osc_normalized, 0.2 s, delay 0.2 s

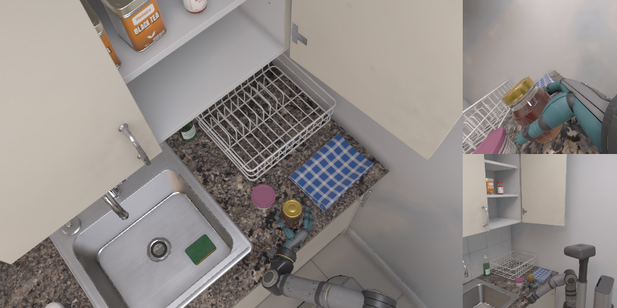R 416 -35 954, 89 -44 -9, -44 -90 0, 81, tips 13 -10 103, 18 89 104, 3 89 105. Camera 125 277 2341, 38 -20 -91, -63 -77 -9

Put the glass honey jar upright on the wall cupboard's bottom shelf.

[0.000, 0.000, 0.000, 0.000, 0.000, 0.000, -0.66, 0.001, 0.027, 0.001, 0.000, -0.025, 0.001, 0.000, -0.021, 0.000]
